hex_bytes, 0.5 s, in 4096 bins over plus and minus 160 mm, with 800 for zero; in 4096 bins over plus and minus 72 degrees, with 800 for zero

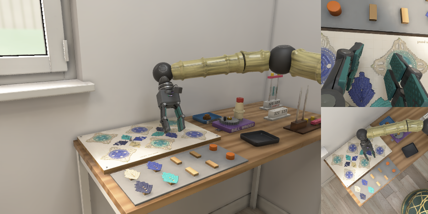R 52 322 876, 18 83 -53, -95 0 -31, 47. Base. Camera 390, 0 27 96, 100 0 0

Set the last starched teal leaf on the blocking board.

9918C48876B281B9DF94C800800800
